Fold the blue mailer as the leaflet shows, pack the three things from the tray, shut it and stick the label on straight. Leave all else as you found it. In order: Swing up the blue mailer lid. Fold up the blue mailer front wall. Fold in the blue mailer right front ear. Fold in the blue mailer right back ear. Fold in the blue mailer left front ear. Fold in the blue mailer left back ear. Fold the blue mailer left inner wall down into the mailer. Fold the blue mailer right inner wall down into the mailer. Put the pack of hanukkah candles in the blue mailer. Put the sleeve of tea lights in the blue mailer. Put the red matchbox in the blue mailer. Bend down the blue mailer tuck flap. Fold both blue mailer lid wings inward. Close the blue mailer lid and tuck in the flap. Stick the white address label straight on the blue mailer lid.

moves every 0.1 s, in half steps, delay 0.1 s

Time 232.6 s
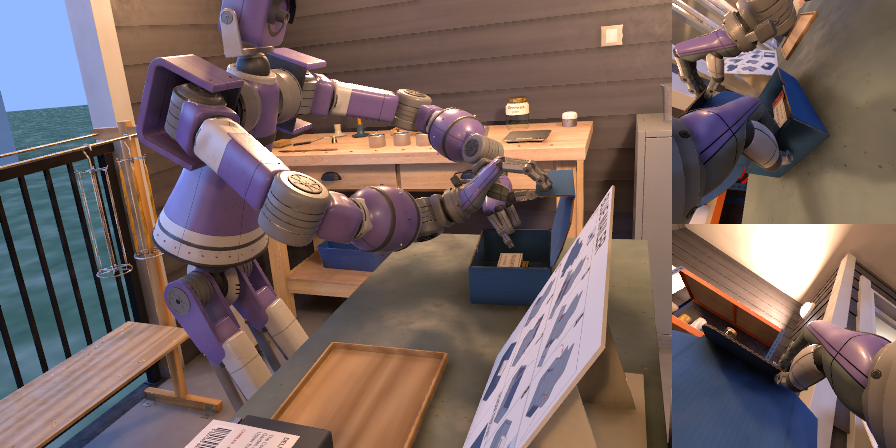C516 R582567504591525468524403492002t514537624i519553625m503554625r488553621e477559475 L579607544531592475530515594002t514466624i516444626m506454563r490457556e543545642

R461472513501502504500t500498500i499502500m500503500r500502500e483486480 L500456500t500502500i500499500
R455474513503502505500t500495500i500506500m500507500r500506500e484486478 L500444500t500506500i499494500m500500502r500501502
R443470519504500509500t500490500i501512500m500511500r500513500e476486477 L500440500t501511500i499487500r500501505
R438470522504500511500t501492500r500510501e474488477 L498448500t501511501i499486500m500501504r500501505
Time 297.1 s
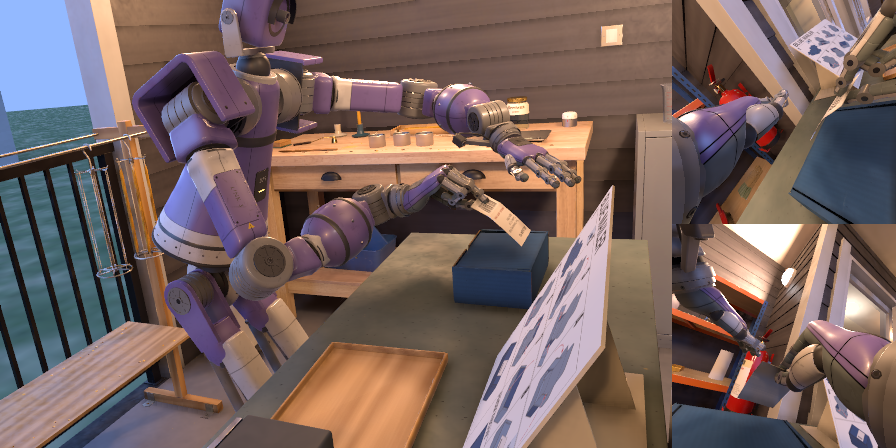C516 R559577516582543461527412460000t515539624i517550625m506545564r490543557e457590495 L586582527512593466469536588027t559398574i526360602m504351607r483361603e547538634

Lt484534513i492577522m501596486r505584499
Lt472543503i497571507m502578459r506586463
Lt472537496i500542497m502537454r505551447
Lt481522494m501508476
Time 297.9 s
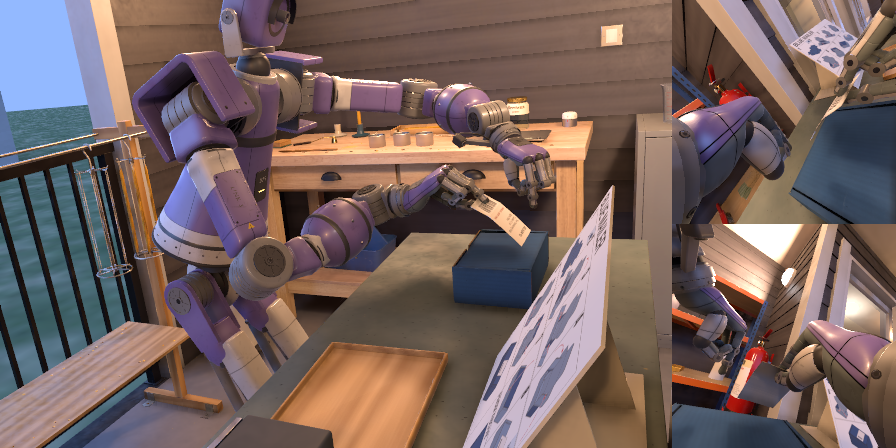C516 R559577516582543461527412460000t515539624i517550625m506545564r490543557e457590495 L586582527512593466469536588000t522454581i518453624m506456575r490460567e547538634

R509534494491490504500 L480512467i499499500
R505536495493492503500 L481512464
R498534500 L478516465i500499500
R493526505 L480516466
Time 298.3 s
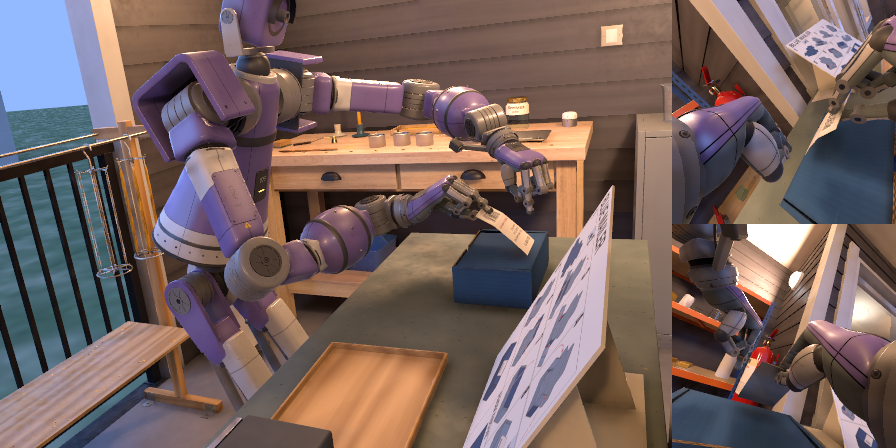C516 R560583515583542463530411466000t515539624i517550625m506545564r490543557e455590493 L582585521512593467469536588000t522456581i518454624m506456575r490460566e548540628

R489526506 L480518467i500498501
R486532507 L480518466
R484534507 L480520466
R486530507 L482522468
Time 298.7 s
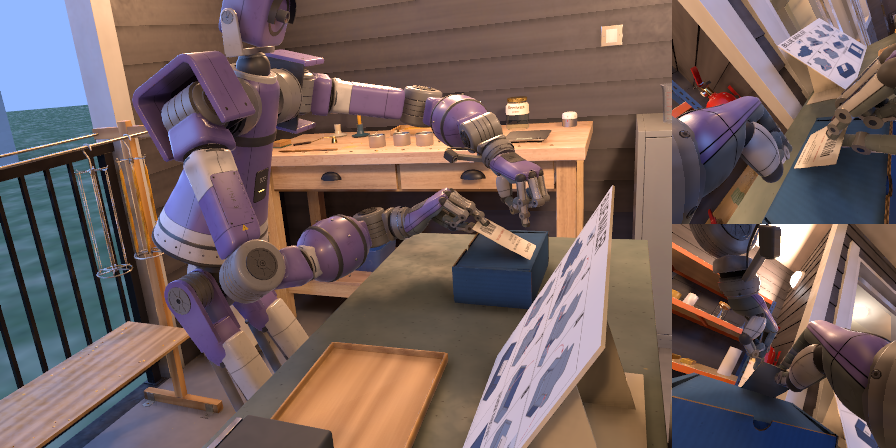C516 R558589517583542463530411466000t515539624i517550625m506545564r490543557e452591494 L578588514512593467469536588000t522456581i518453624m506456575r490460566e548544622

R491524504 L485518475
R498512502
R500504500 L498502498
L500500500
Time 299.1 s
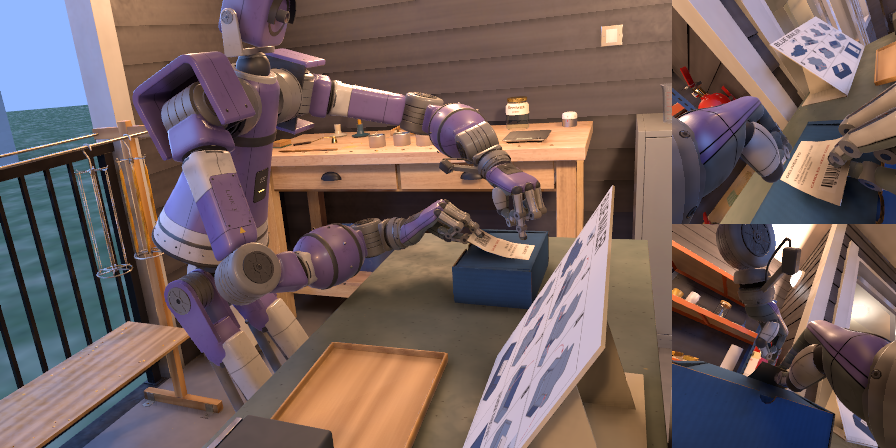C516 R556593518583542463530411466000t515539624i517550625m506545564r490543557e451592495 L576591509512593467469536588000t522456581i518452625m506456575r490460566e547546620

hold
L496506501
L486520507
L484528509
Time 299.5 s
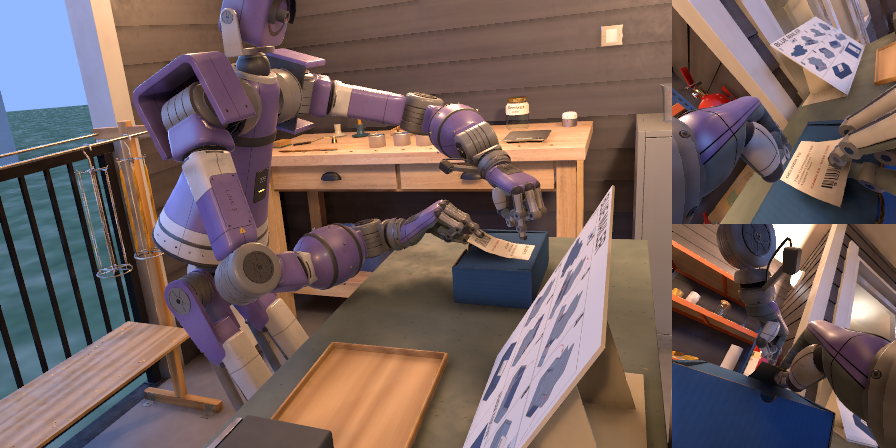C516 R556593518583542463530411466000t515539624i517550625m506545564r490543557e451592495 L575592510512593466469536588000t522456581i518452625m506456575r490460566e547547620

L489524506
L496518501
L498516502
L500514502
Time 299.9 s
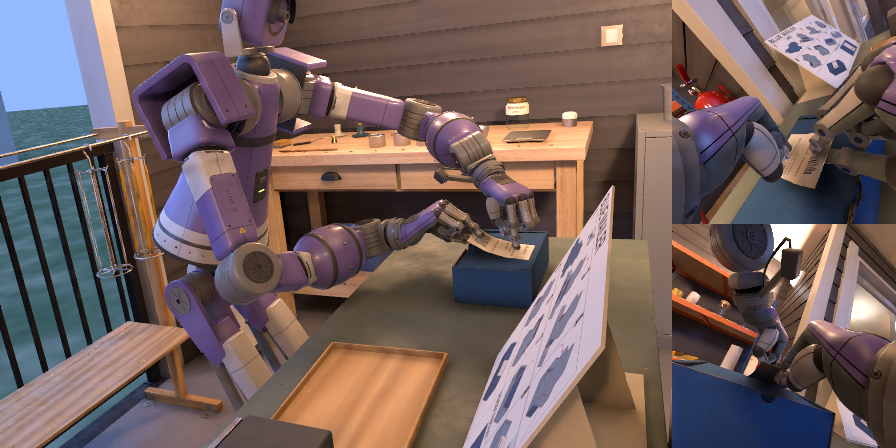C516 R556593518583542463530411466000t515539624i517550625m506545564r490543557e451592495 L573597511512593466469536588000t522456581i518452625m506456575r490460566e546550621

L500514502
L500516500
L500516500
Li499500500
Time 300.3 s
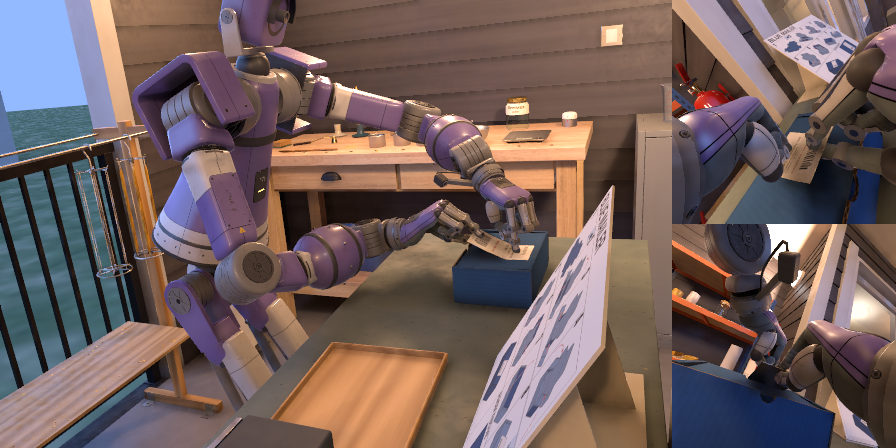C516 R556593518583542463530411466000t515539624i517550625m506545564r490543557e451592495 L573598511512593465469537588000t522456581i518452624m506456575r490460566e545551621

hold
hold
Rt500503499i500497499
Rt500501500i500499500
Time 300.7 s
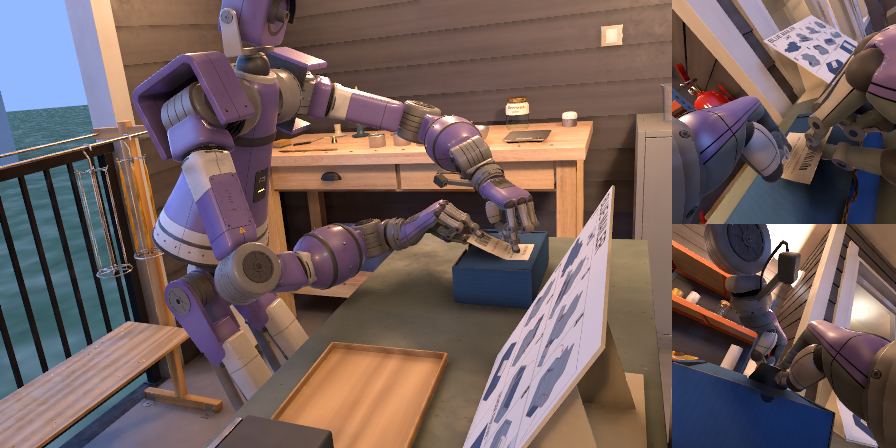C516 R556593518583542463530411466000t515539624i517550625m506545564r490543557e451592495 L573598511512593465470537588000t522456581i517453624m506456575r490460566e545551621

Rt500499500i500501500 Li500499500
Rt500498500i500502500
Rt500498500i500503500
Rt501497500i500503500 Li499497501
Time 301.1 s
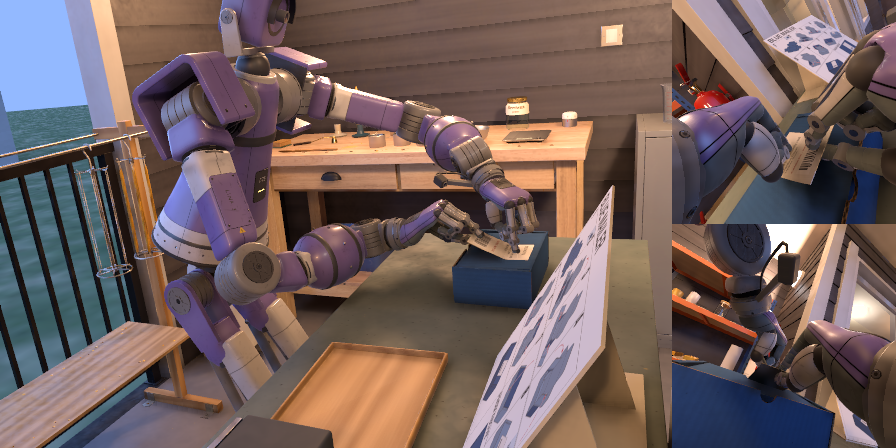C516 R556593518583542463530411466000t515537624i517552625m506545564r490543557e451592495 L573598511512593465470537588000t521456581i517453624m506456575r490460566e545551621

Rt501491500i499510500m500499503r500499503 L500514502i499497501
Rt501488500i499512501m500498504r500499505
Rt501488500i498510501m500498505r500499505
Rm500498504r500499505
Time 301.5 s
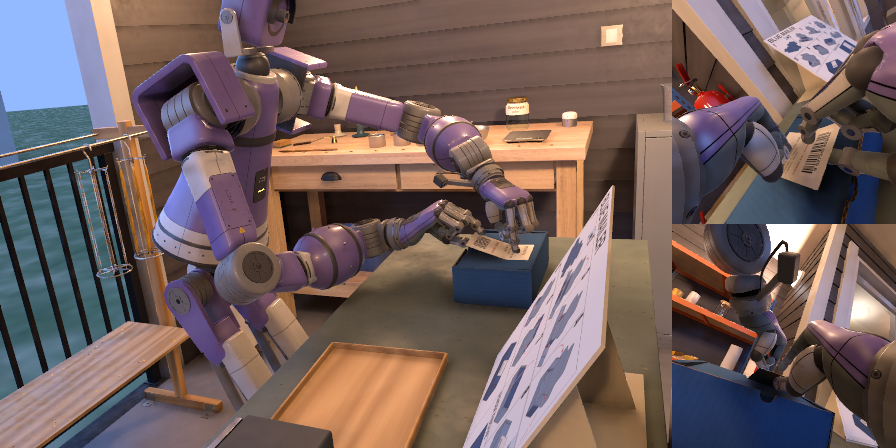C516 R556593517583542463530411466011t514527624i516562625m506543568r490542561e451592495 L573598511512593465470537588000t521456581i517452624m506456575r490460566e545551621

Rt502496500i499502500m500500502
Rm500500502
Rt502498500i500501500m500500502r500500501
Rt502499500m500500502
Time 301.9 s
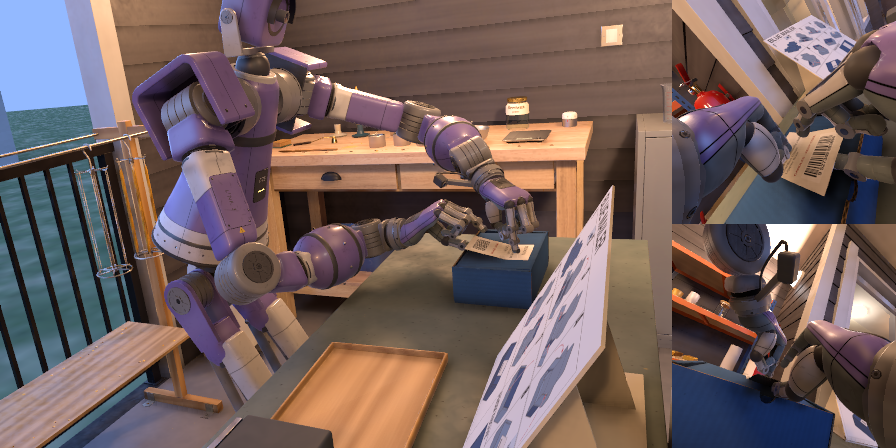C516 R556593517583542463530411466015t514523624i515566626m506542572r490541565e451592495 L573598511512593465470537588000t521456581i517452624m506456575r490460566e545551621

R502502500m500501502
hold
Rt503500501
Rm500501501
hold
R502500498t500501500
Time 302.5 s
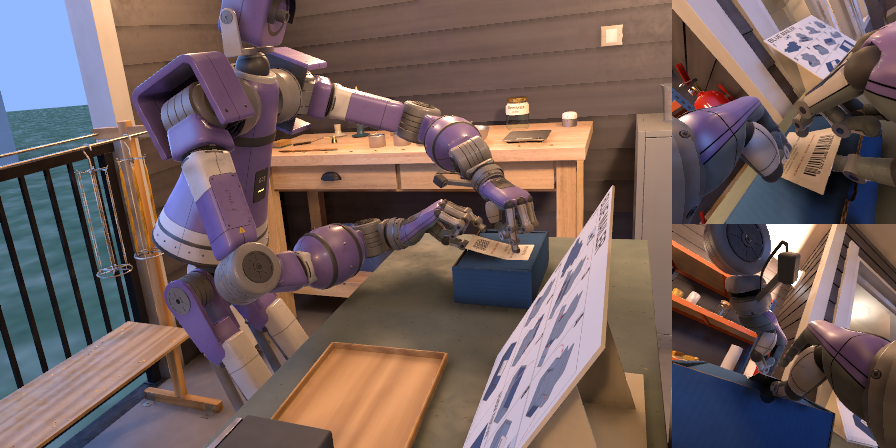C516 R556593518583542463531411466016t517524625i515566626m506543574r490541566e451592495 L573598511512593465470537588000t522456581i517452625m506456575r490460566e545551621

hold
Rt499502500
Rt499503500
R503500496t499503500
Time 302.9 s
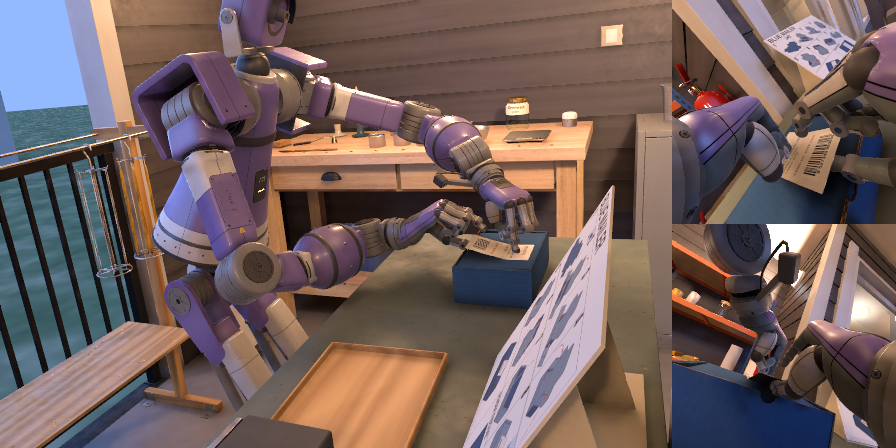C516 R556593518583542463530411466014t516525625i515566626m507543574r490541566e451592495 L573598511512593465470537588000t522456581i517452625m506456575r490460566e545551621

Rt499502500
hold
hold
R500500500
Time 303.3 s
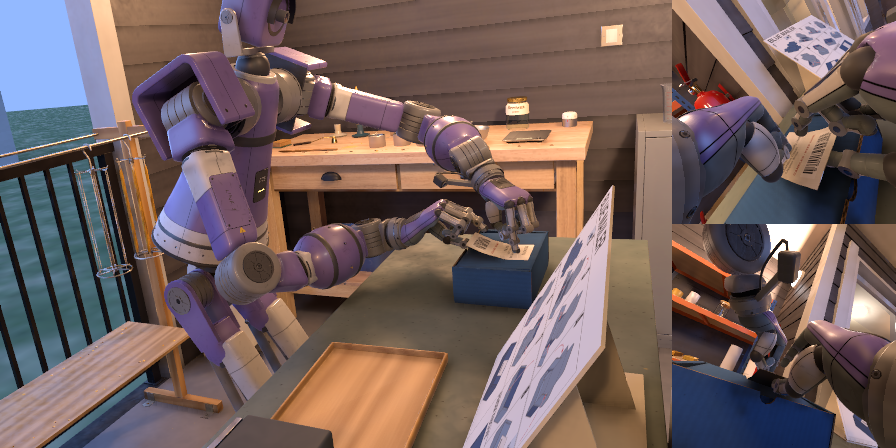C516 R556593517583542463530411466012t515528625i515566626m507543574r490541566e451592495 L573598511512593465470537588000t522456581i517452625m506456575r490460566e545551621

R496500501e502498492
R491500502e497498493 Le503496496
R491500504
R491500504
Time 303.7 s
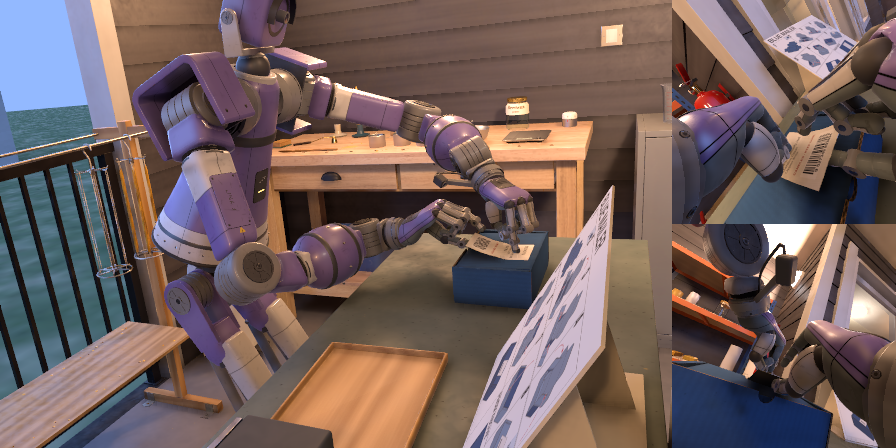C516 R555593518583542463530411466012t515528625i515566626m507543574r490541566e451592494 L573598511512593465470537588000t522456581i517452625m506456575r490460566e546550621

R491500506
R491498504 Li499497500
R491500504
R491500504 Li499496501
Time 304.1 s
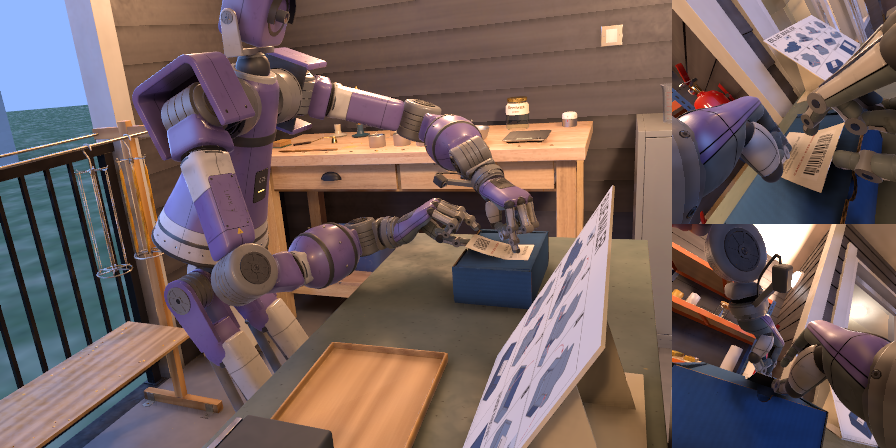C516 R553593519583542463530411466012t515528625i515566626m507543574r490541566e449592494 L573598511512593465470537588000t522456581i517452624m506456575r490460566e546550621

R491500504 Li499495501
R493500503 Li499494501
Li499494501
R500500500 Li499493501
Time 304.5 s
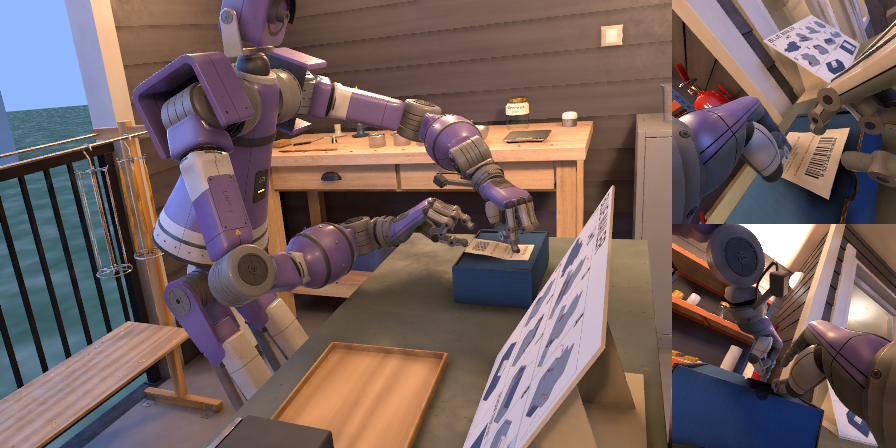C516 R551592520583542463530411466012t515528625i515566626m507543574r490541566e448592494 L573598511512593465470537588000t522456581i517452624m506456575r490460566e546550621

hold
Li498493502
R495492495500498502500 L500506500i498492502
R478474487 L500488500i499493501
R464460475500496502500 L493476503
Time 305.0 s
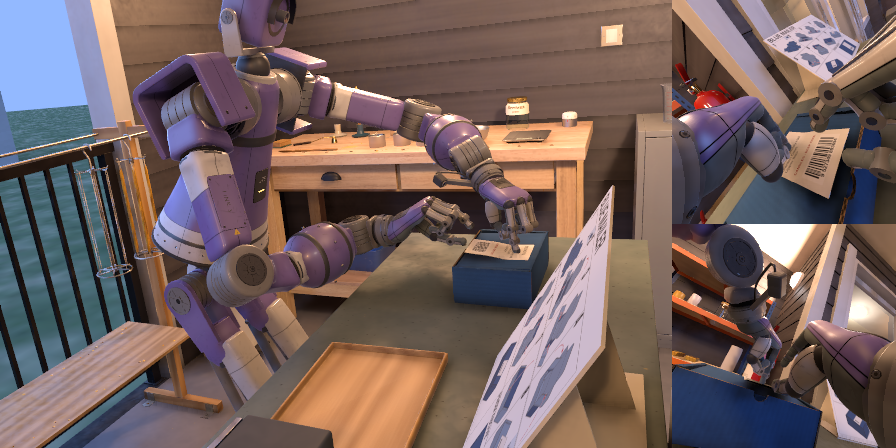C516 R549590519583543464532411467012t515528625i515566626m507543574r490541566e446592492 L572597511512593466469536588000t522456581i517449626m506456575r490460566e546550621

R460460464499496504500 L478472510i500499500
R459466451498492508500e458462437 L468488516i500502499
R459474437498490510500e450446421 L471506515i500502499
R461476427498486512500 L480518508i500499500
